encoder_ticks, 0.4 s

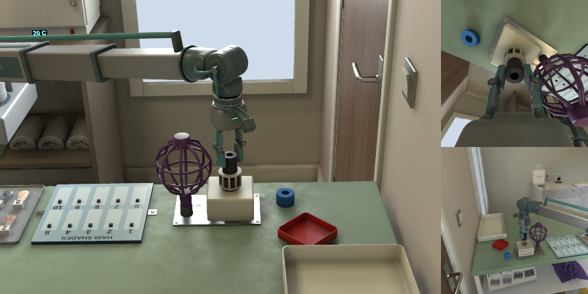R joints 35 101 255 254 0 -101 -156, 826 -551 147, 0 0 -100, -86 -51 0, 34. Torso joints 520. Camera 860 -1924 899, -4 88 -47, 100 2 -3
2450,3197,255,254,2048,901,270,34,520

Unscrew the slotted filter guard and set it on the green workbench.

2451,3208,256,256,2049,891,268,0,520
